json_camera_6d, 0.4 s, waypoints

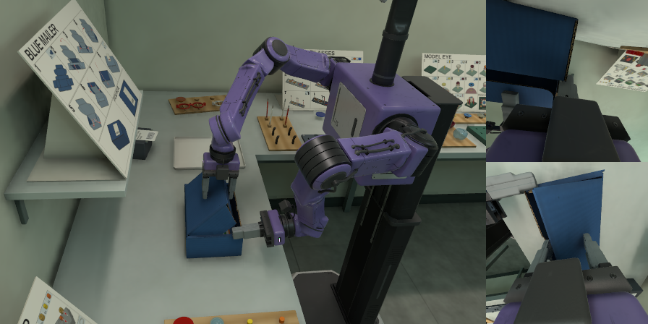R -72 88 1124, -12 83 54, -98 -2 -19, 63. L -17 193 1073, -99 13 -9, 15 55 -82, 0. Base. Camera 1661, 8 -84 -54
{"right": {"position": [-0.072, 0.088, 1.124], "rotation": [0.150, 0.553, -0.819, -0.981, -0.021, -0.193], "gripper": 0.063}, "left": {"position": [-0.017, 0.193, 1.073], "rotation": [0.059, 0.823, 0.565, 0.151, 0.552, -0.820], "gripper": 0.000}, "base": [0.000, 0.000, 0.000]}

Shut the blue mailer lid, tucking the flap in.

{"right": {"position": [-0.070, 0.095, 1.128], "rotation": [0.140, 0.550, -0.824, -0.973, -0.078, -0.218], "gripper": 0.064}, "left": {"position": [-0.018, 0.195, 1.074], "rotation": [0.065, 0.824, 0.563, 0.150, 0.550, -0.822], "gripper": 0.000}, "base": [0.000, 0.000, -0.001]}
